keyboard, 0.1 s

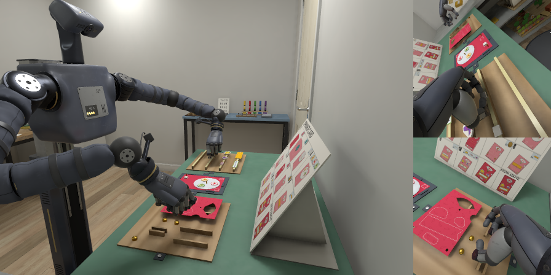R -94 353 603, -5 93 35, 99 9 -11, 17, tips 17 25 106, 17 70 107, 7 44 75, -10 40 66, -21 39 60. L 16 387 1118, -1 100 -3, 23 3 97, 2, tips 18 -34 106, 18 -59 108, 6 -43 63, -10 -41 57, -22 -41 52. Camera 412, 0 24 97, 100 2 0

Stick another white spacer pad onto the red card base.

L> a7 r5 s12 q5 x2 middle 0 -1 0 ring 0 -1 -1
